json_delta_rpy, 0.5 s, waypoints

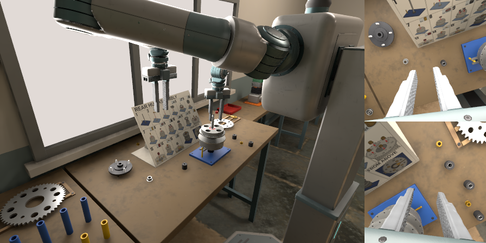R 472 -58 144, 0 1 -100, -50 -87 -1, 45. L 439 319 298, 0 0 -100, -1 -100 0, 32. Base. Camera -228 752 579, 71 -58 -40, -63 -78 1

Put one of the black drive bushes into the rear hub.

{"right": {"position": {"x": 18.5, "y": -81.2, "z": -83.5}, "rotation": {"roll": -0.2, "pitch": -0.2, "yaw": 0.0}}, "left": {"position": {"x": -0.1, "y": 0.1, "z": 0.2}}, "base": {"forward": 0.0, "left": 0.1, "turn_left": 0.0}}
